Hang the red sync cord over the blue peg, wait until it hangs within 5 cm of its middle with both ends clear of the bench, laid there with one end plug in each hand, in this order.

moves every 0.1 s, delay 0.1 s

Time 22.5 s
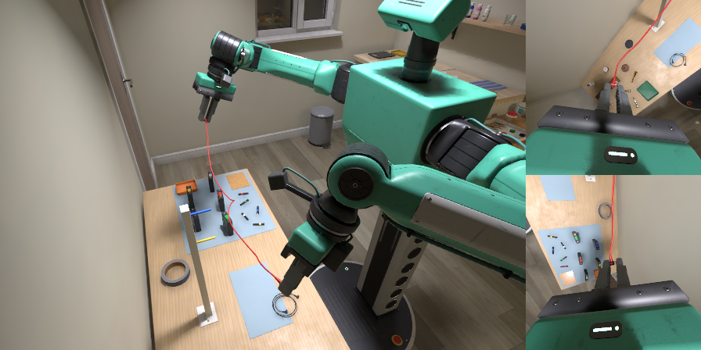C537 R452603457461591485419458458012e486582552 L508605318461591485555536575012e614572290

hold
hold
hold
R499499500 L499499500
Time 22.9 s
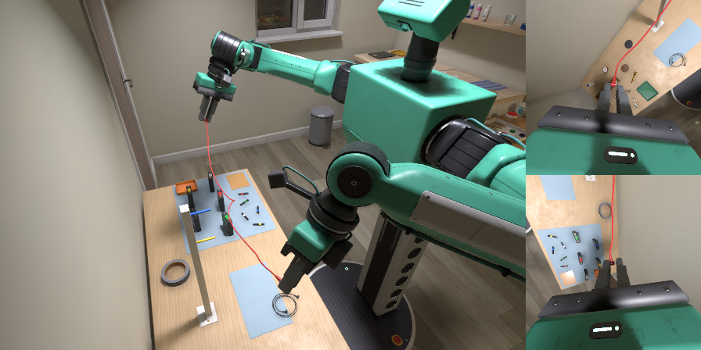C537 R452603458461591485419458458012e487582553 L508605319461591485555536575012e614572290

R496499499 L496499499
R491499498 L490499499
R486499497 L485499498
R480498497500500501500 L480499496
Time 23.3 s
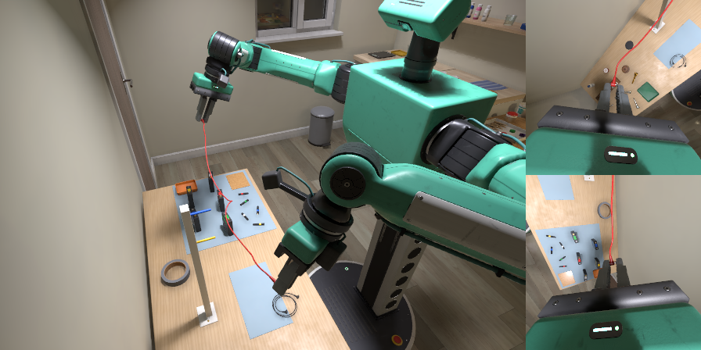C537 R450603457461591485419458458012e486583552 L505605318461591486555536575012e612571290

R477498496 L477498496e479492504
R477498495 L477498496e479490505
R478499496 L478498496499501501500e480494504
R482501497 L482501497
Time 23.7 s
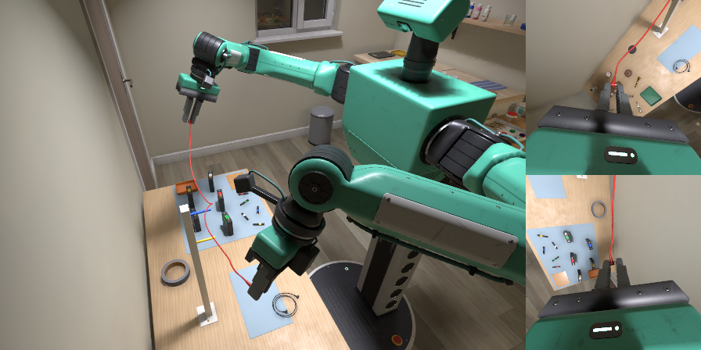C537 R440603455460591485419458458012e484583548 L495605316461591486556536575012e604568292

R487505497 L487505498
R492512498 L492512498
R495519500499500500500 L496518499501500501500
R498526501498500499500 L499525500502500501500
